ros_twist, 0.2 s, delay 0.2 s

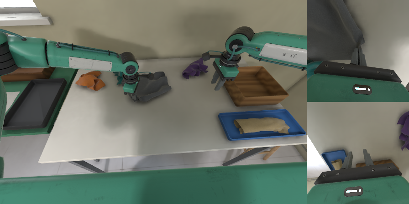R 540 -317 142, 0 0 -100, 100 3 0, 35. L 566 74 46, 0 0 -100, -97 24 0, 3. Head -3 53. Camera 130 -5 572, 60 -3 -80, -5 -100 0

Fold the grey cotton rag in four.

right_twist: {linear: {x: 0.001, y: 0.002, z: 0.001}, angular: {x: 0.00, y: 0.00, z: 0.00}}
right_gripper: {position: 0.035}
left_twist: {linear: {x: -0.124, y: 0.084, z: 0.000}, angular: {x: 0.00, y: 0.03, z: -0.06}}
left_gripper: {position: 0.004}
head: {pan: 0.00, tilt: 0.00}
